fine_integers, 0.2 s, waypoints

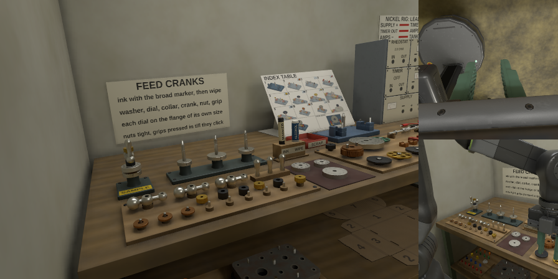R 281 -332 1064, 0 0 -100, 1 -100 0, 32. Camera 19 415 1129, 92 -32 -22, -35 -93 -8
28097,-33212,106378,31389,97,-70,3188

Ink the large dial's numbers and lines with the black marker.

32769,-30136,106132,31433,136,59,3188
